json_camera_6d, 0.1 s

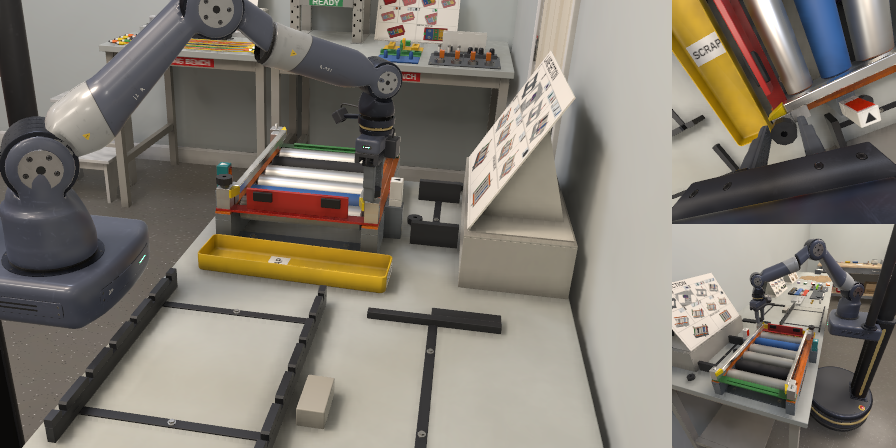R 72 -65 1403, -3 91 42, 33 -38 86, 39. Base. Camera 666, 3 -91 -42
{"arm": {"position": [0.072, -0.065, 1.403], "rotation": [-0.944, -0.164, 0.288, 0.330, -0.384, 0.862], "gripper": 0.039}, "base": [0.000, 0.000, 0.000]}

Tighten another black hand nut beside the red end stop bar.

{"arm": {"position": [0.072, -0.065, 1.403], "rotation": [-0.925, -0.184, 0.332, 0.379, -0.374, 0.847], "gripper": 0.000}, "base": [0.000, 0.000, 0.000]}
